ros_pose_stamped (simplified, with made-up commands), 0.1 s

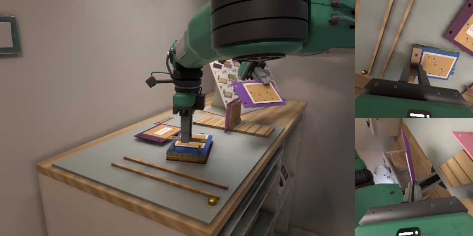R 418 59 181, -69 43 -58, 51 -28 -81, 4. L 496 378 78, 1 0 -100, 41 -91 0, 21. Base. Camera 94 936 335, 59 -76 -29, -79 -61 0
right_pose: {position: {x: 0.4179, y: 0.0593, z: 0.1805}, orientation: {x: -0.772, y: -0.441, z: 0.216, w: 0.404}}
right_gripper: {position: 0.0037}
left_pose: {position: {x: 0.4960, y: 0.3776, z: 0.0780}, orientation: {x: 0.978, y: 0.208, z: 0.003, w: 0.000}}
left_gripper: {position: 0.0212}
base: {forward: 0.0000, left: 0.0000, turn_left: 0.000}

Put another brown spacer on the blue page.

right_pose: {position: {x: 0.4184, y: 0.0589, z: 0.1803}, orientation: {x: -0.771, y: -0.441, z: 0.216, w: 0.404}}
right_gripper: {position: 0.0000}
left_pose: {position: {x: 0.4950, y: 0.3792, z: 0.0660}, orientation: {x: 0.978, y: 0.208, z: 0.005, w: -0.005}}
left_gripper: {position: 0.0133}
base: {forward: 0.0000, left: -0.0002, turn_left: 0.000}
